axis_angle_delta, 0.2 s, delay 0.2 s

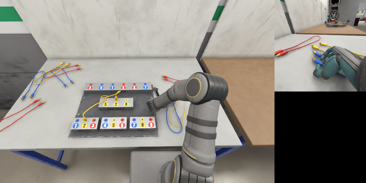R 516 -42 -1, 74 -5 -67, -5 -100 1, 9, tips 15 26 90, 15 60 91, 5 36 62. Base. Head 0 50. Camera 15 159 651, 64 0 -77, 0 -100 0

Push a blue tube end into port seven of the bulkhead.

position: 0.1 0.0 -0.4; rotation: 0.95 -0.15 0.28 0.8; gripper: 0.0; thumb: 0.1 0.9 -0.5; index: 0.1 -1.1 -0.5; middle: 0.1 0.0 -0.3
